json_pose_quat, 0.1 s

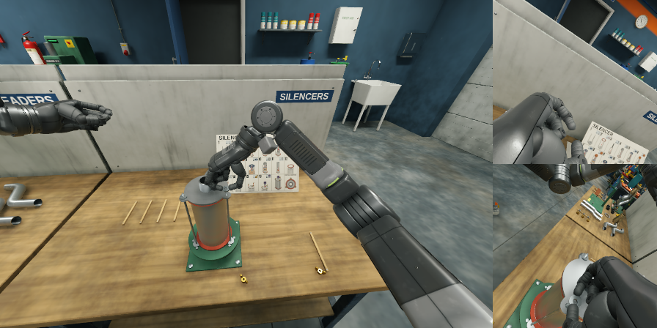R 456 19 305, -7 1 -100, 0 100 1, 6, tips 18 32 106, 18 60 108, 6 45 64, -10 42 57, -22 41 52. L 591 313 469, 32 -88 -34, -94 -34 0, 7, tips 18 -31 107, 18 -63 108, 7 -44 74, -10 -40 66, -22 -39 59. Base. Head -5 31. Camera 109 -6 628, 82 -8 -56, -9 -100 1
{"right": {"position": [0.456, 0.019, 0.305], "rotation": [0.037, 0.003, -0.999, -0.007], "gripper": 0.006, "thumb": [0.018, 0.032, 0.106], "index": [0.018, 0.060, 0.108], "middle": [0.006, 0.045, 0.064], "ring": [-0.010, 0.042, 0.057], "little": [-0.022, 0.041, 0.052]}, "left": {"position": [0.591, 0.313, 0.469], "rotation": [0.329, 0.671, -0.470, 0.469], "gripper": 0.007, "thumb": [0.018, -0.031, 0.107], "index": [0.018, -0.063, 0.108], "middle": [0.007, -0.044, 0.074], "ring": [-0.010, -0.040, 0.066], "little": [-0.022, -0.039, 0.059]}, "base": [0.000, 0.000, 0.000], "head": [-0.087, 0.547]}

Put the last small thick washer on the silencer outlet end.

{"right": {"position": [0.455, 0.019, 0.304], "rotation": [0.070, 0.003, -0.997, -0.009], "gripper": 0.000, "thumb": [0.017, 0.033, 0.105], "index": [0.019, 0.056, 0.106], "little": [-0.021, 0.040, 0.052]}, "left": {"thumb": [0.017, -0.031, 0.107], "index": [0.019, -0.064, 0.108], "little": [-0.021, -0.040, 0.059]}, "head": [-0.086, 0.547]}
